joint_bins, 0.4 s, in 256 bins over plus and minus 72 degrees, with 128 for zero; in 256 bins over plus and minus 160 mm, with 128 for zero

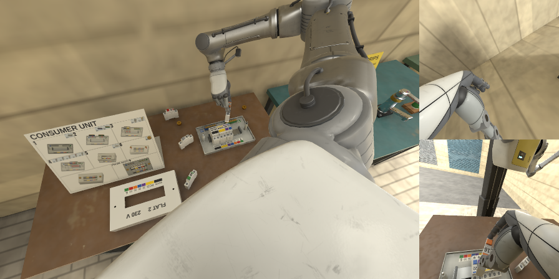R joints 56 81 -74 103 123 -91 -92, 406 -449 230, -29 -21 -93, -60 80 1, 25, tips 14 21 134, 15 75 135, 7 49 68, -11 47 61. L joints -25 54 74 123 -95 52 -87, 379 538 671, 84 -53 7, -54 -84 7, 104, tips 9 10 133, 25 -112 135, 6 -113 135, -11 -113 131. Torso joints 934. Base. Head -43 58. Camera 101 -47 758, 38 -36 -85, -69 -73 0

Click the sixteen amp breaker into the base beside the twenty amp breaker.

124 120 116 133 104 127 106 24 128 128 128 128 128 128 128 128 128 128 128 128 128 127 128 128 128 128 128 255 128 128 128 128 128 128 128 128 128 128 128 128 129 128 128 128 128 128
